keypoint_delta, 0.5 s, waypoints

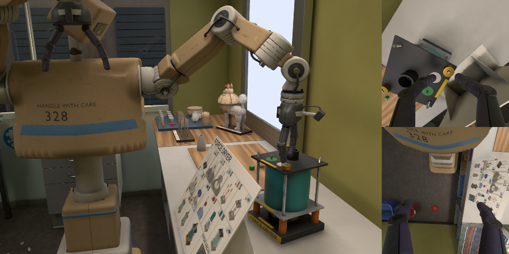R -287 52 823, 0 100 0, 99 0 17, 126, tips 0 -74 146, 0 74 147. L 262 309 850, -2 100 1, -57 0 -82, 37, tips 0 27 146, 0 -26 147. Base. Camera 576, 0 26 97, 100 2 0

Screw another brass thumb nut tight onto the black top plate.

R500500500 L547477577512498482441497511t500502501i500498501 B500500500
